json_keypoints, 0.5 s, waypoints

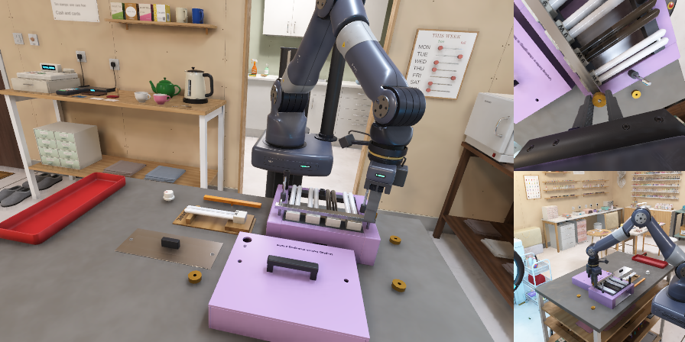R 522 236 984, 0 -1 -100, -97 26 0, 24. Base. Camera 1094 84 1290, -91 -16 -39, -20 98 6
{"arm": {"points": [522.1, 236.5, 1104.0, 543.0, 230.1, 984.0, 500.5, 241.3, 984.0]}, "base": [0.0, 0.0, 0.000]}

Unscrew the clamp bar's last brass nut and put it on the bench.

{"arm": {"points": [521.9, 236.3, 1104.1, 530.7, 247.3, 984.0, 513.2, 224.2, 984.1]}}
